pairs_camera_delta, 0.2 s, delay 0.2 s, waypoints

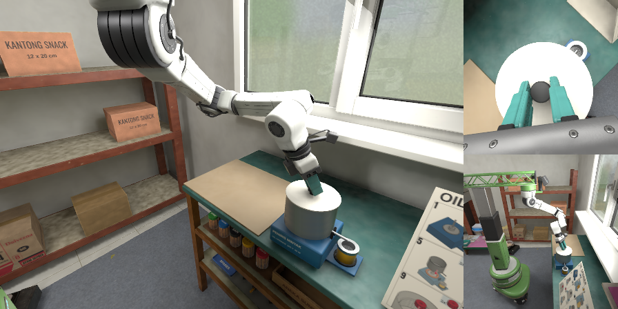R 233 91 627, 48 77 43, 12 43 -89, 27. Base. Camera 562, -2 -90 -43

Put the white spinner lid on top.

position x=+0 y=+1 z=+0 rotation rx=+0.0 ry=-0.1 rz=+0.1 grip=+36 | base forward=+0 left=+0 turn_left=+0.0
